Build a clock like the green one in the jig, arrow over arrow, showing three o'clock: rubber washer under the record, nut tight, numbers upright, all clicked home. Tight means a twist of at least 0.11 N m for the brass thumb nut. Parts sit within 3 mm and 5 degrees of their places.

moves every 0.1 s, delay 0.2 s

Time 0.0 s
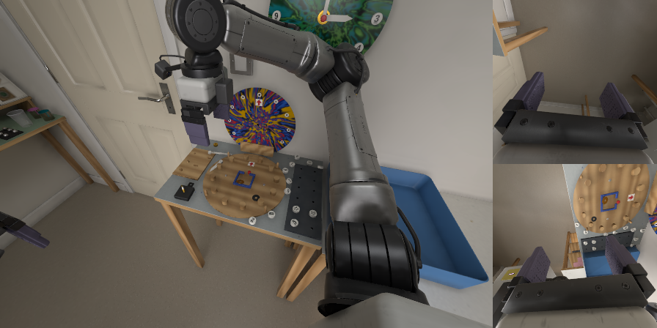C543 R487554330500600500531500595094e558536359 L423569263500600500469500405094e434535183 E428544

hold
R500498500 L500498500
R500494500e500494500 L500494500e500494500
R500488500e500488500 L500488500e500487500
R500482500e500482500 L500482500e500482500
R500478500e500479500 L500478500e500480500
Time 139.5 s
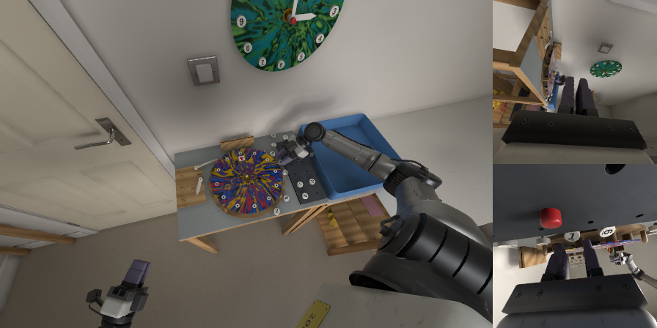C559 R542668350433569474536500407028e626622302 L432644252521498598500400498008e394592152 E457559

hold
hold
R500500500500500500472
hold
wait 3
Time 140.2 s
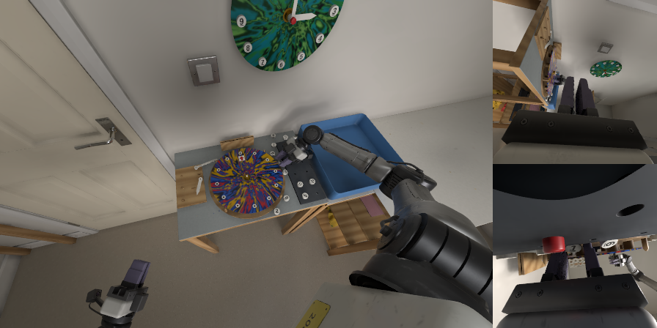C559 R542672350433569474536500407028e625624301 L432644252521498598500400498008e394592152 E457559

hold
hold
hold
R499488500
R497476500500499499500
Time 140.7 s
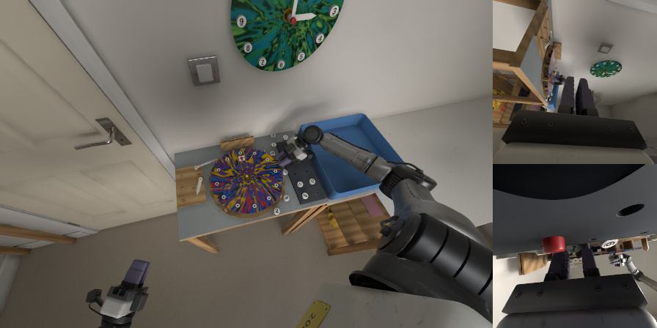C559 R542672350433569474536500407022e625624301 L432644252521498598500400498008e394592152 E457559

R493473499501490497500
R489478497502480495500
R488486496504472494500
R490493496506467493500
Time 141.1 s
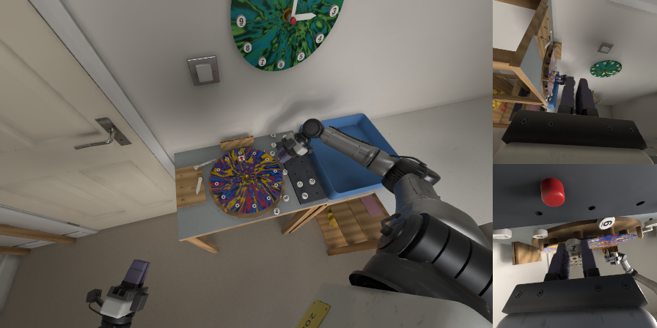C559 R540663350437571468545499411022e625620304 L432644252521498598500400498008e394592152 E457559

R490497496507465493500
R489498497508465493500
R487499498509465494500
R486500499509465496500
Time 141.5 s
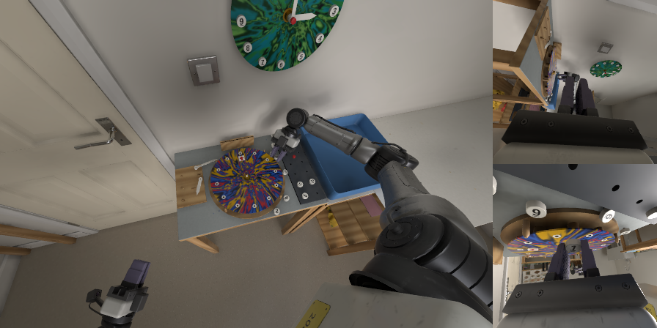C559 R535660348465580451581500442022e614618315 L432644252521498598500400498008e394592152 E457559

R486501499509465498500e471498516
R486501499510465499500e476491516
R486500500511465500500e479486517
R485499501510466501500e480489513
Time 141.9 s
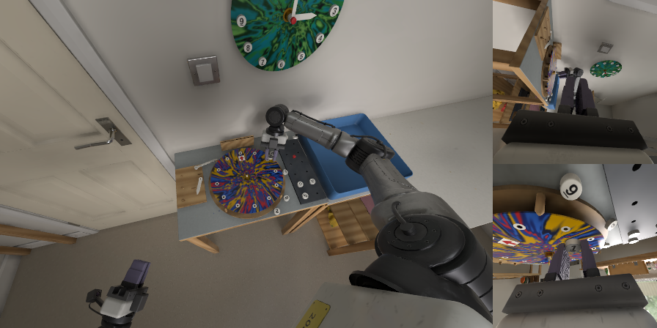C559 R529660348495588452599500490022e601618323 L432644252521498598500400498008e394592152 E457559

R484500501510466502500e482495509
R484500502509466504500
R484500509508469504500
R484500517506475504500
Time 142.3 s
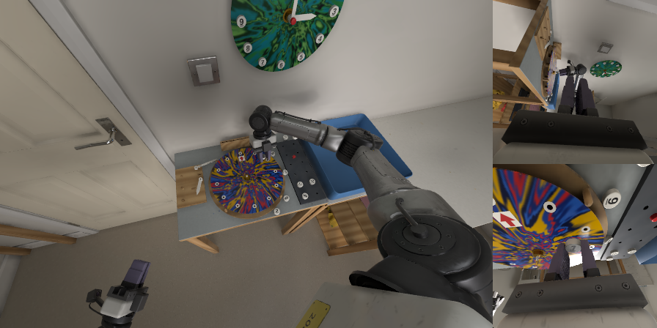C559 R523660348514594469592500540022e592614328 L432644252521498598500400498008e394592152 E457559

R487504522503486502500
R492507522
R496505514
R499502505
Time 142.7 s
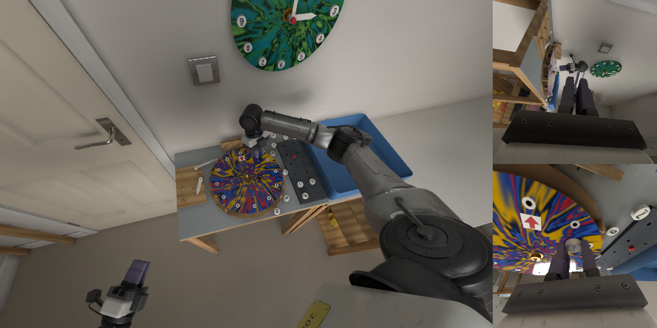C559 R517661355517596480576500565022e585613330 L432644252521498598500400498008e394592152 E457559

hold
hold
R500507501
R500513501
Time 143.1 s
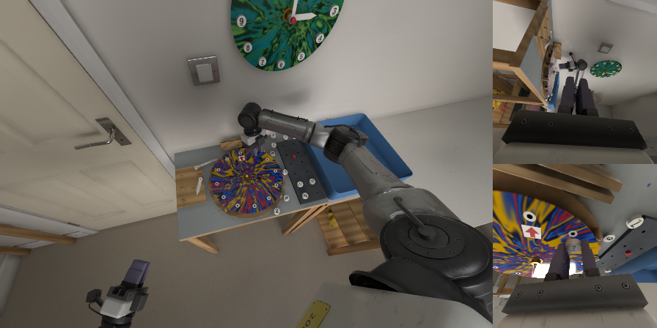C559 R516662358517597480576500565022e582614331 L432644252521498598500400498008e394592152 E457559

R500514500
R500510500
R501508500
R501508500
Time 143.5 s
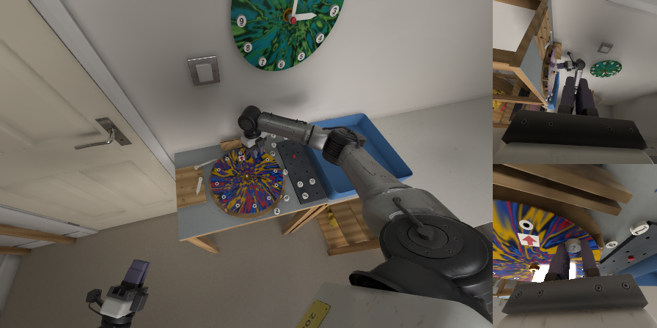C559 R516667358517597480576500565022e581615330 L432644252521498598500400498008e394592152 E457559

R501509499
hold
R501504500
R500500500
R500499500
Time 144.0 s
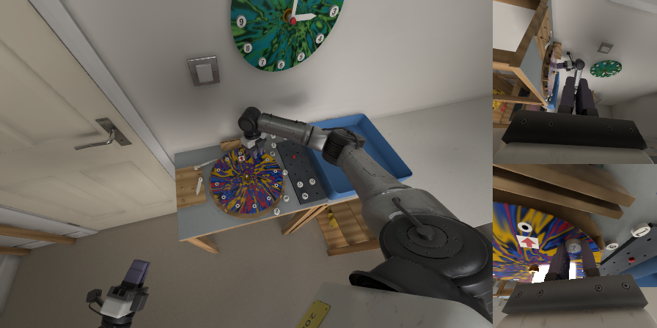C559 R516667358517597480576500565022e581616330 L432644252521498598500400498008e394592152 E457559

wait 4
R500500500500500500512
hold
hold
hold
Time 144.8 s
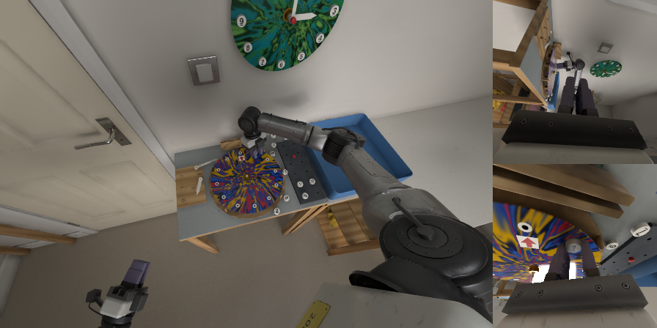C559 R516667358517597480576500565022e581615330 L432644252521498598500400498008e394592152 E457559

hold
hold
R500498500
R501489499
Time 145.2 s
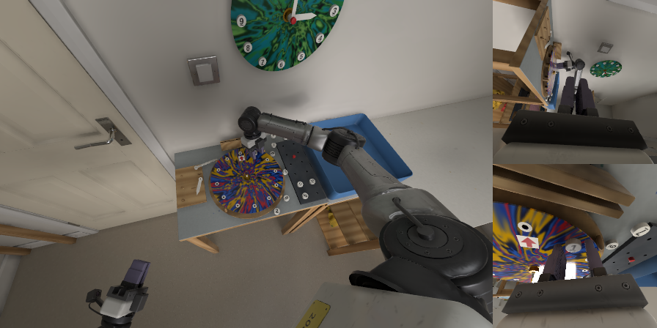C559 R516667358517597480576500565034e581615330 L432644252521498598500400498008e394592152 E457559

R502479495501500501500
R506478481502500502500
R510483465503499503500
R513492454504498503500
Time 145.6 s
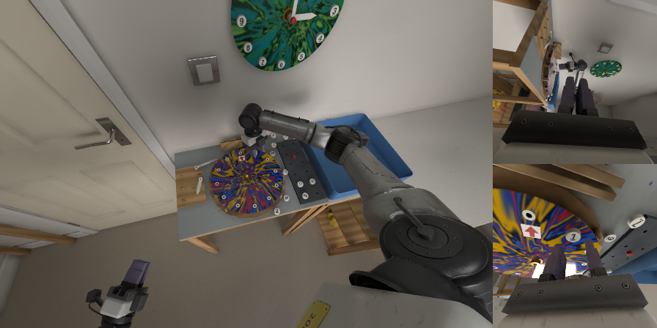C559 R517661356516597481576500565034e583614330 L432644252521498598500400498008e394592152 E457559

R514498451504498503500
R514500450504499504500
R514500450504499504500
R515501449503499504500
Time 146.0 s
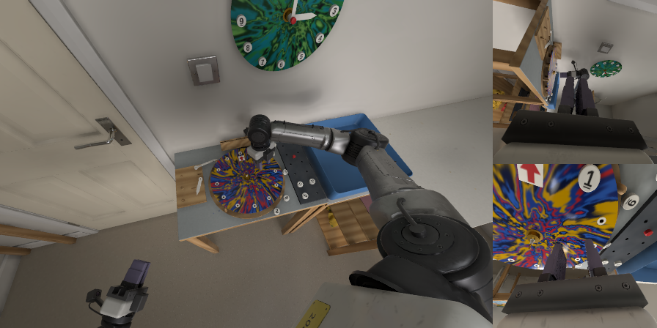C559 R522658337512599488575499566034e596613328 L432644252521498598500400498008e394592152 E457559

R514501450503499504500
R514501450504498504500
R514501450504498504500
R513506452503499504500
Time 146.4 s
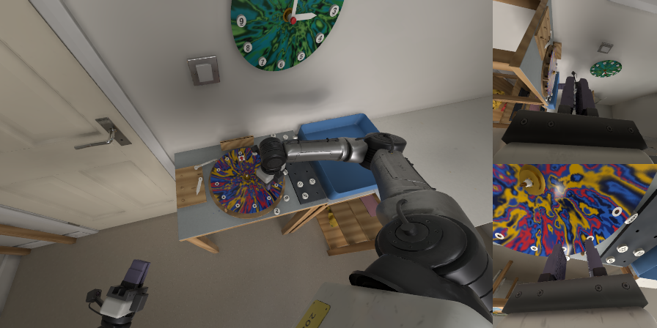C559 R528658316506600494574500568034e606612324 L432644252521498598500400498008e394592152 E457559

R512513458503499503500
R508520473502499502500
R503522488
R501515498
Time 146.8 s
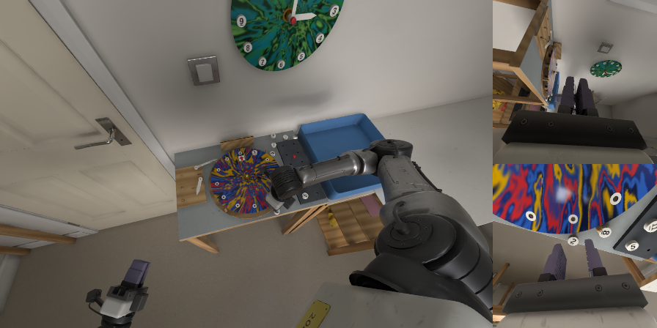C559 R534661297501600500572500569034e612614319 L432644252521498598500400498008e394592152 E457559

Re500499501
R500501501
hold
R500501500
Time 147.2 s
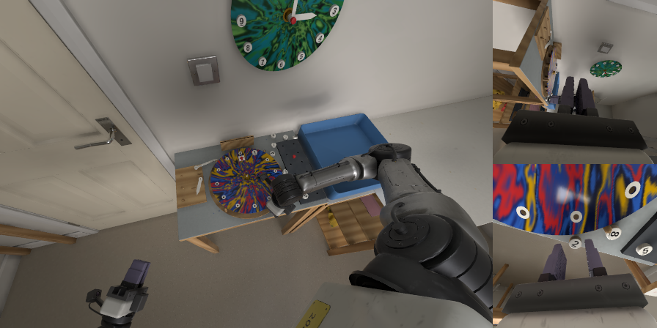C559 R534667296500600500572500569034e613616317 L432644252521498598500400498008e394592152 E457559

R500508500
R500516500500501501500
R499517500
R500513500
